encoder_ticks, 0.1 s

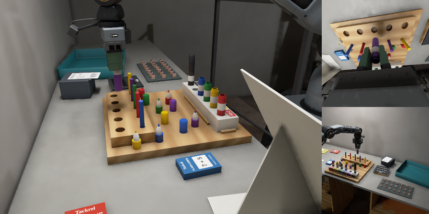R joints 17 47 58 0 74 -24, 625 -170 193, 1 0 -100, 12 -99 0, 21. Torso joints 464. Base. Camera 610 550 386, -14 -90 -42, -99 16 -2
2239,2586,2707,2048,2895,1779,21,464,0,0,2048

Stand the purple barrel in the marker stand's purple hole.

2269,2483,2827,2049,2880,1659,0,464,0,0,2048
